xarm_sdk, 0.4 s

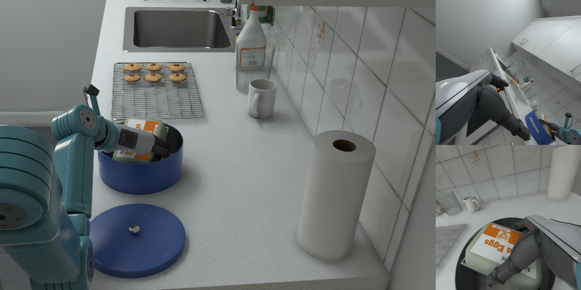R 570 -385 986, 76 -9 -64, -24 -96 -14, 96, tips 15 -13 122, 21 106 124, 4 104 126. L 537 113 1047, -2 -100 3, -100 2 3, 96, tips 15 12 123, 21 -106 124, 4 -106 125. Camera -446 -396 1612, 84 -14 -52, -13 -99 5
right.set_servo_cartesian([570.5, -384.7, 985.7, -167.3, -49.0, -23.5])
right.set_gripper_position(850)
right.move_thumb(15.3, -13.5, 122.2)
right.move_index(21.0, 105.7, 124.2)
right.move_middle(3.8, 103.6, 125.6)
left.set_servo_cartesian([537.3, 113.2, 1046.5, 45.8, -87.2, 43.1])
left.set_gripper_position(850)
left.move_thumb(15.2, 11.9, 123.1)
left.move_index(21.2, -105.6, 124.3)
left.move_middle(4.1, -106.1, 125.3)

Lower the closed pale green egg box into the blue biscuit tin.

right.set_servo_cartesian([572.2, -384.9, 975.9, -168.7, -41.2, -22.6])
right.set_gripper_position(781)
right.move_thumb(14.1, -6.3, 123.9)
right.move_index(20.4, 95.3, 127.0)
right.move_middle(4.6, 92.2, 126.4)
left.set_servo_cartesian([537.4, 113.3, 1046.5, 45.9, -87.2, 43.0])
